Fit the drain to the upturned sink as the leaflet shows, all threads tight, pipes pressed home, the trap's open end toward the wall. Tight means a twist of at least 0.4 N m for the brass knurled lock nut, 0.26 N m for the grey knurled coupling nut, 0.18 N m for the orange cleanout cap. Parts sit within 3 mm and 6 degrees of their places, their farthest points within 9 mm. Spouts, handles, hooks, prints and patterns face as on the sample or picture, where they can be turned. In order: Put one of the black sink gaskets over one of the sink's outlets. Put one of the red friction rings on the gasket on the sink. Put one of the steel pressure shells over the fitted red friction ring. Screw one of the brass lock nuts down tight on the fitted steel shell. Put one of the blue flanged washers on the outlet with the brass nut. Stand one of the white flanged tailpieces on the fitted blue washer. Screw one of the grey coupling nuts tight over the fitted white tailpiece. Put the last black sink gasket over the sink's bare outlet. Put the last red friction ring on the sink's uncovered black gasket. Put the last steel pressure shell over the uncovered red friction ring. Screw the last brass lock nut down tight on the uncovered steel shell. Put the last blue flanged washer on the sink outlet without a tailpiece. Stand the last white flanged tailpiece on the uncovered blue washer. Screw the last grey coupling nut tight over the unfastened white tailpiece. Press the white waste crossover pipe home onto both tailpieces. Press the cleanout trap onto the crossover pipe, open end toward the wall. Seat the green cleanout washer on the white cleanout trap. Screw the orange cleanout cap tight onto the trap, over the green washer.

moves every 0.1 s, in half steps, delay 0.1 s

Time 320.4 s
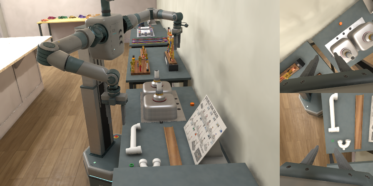C525 R461675536500600500597500476067e382576549 L582640780500600500449500414067e530572847

B500500435
B500500442
B500501452
B500501464
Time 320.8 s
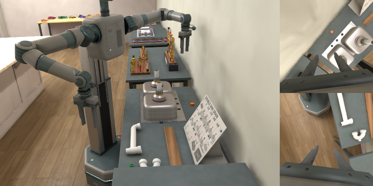C525 R426675534500600500590500457067e351576562 L592640749500600500434500425067e555572825

B500500476
B500500489
hold
hold
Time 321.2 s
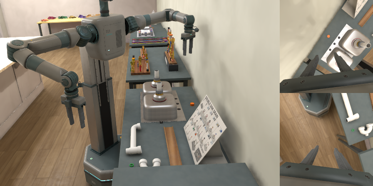C525 R412674535500600500587500450067e340576569 L595640736500600500428500431067e563572815

hold
hold
hold
L492490494499494499500
